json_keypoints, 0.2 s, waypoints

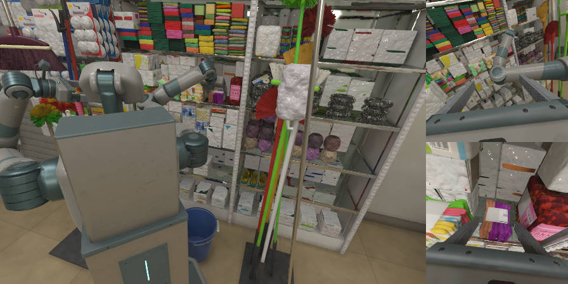R 557 -602 1039, 56 -55 -62, -70 -71 0, 103. L 426 16 1118, 31 -92 -22, -94 -28 -18, 128. Camera -538 21 1347, 78 -43 -46, -47 -88 4
{"right": {"points": [490.4, -535.6, 1113.0, 600.7, -558.5, 1038.9, 514.0, -645.8, 1038.9]}, "left": {"points": [388.9, 126.6, 1144.3, 356.4, -4.6, 1104.2, 496.2, 36.1, 1131.0]}}

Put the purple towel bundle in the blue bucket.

{"right": {"points": [512.9, -558.3, 1086.0, 623.6, -581.2, 1012.5, 537.1, -668.5, 1012.2]}, "left": {"points": [388.7, 126.3, 1144.0, 356.3, -4.9, 1104.0, 496.0, 35.8, 1130.8]}}
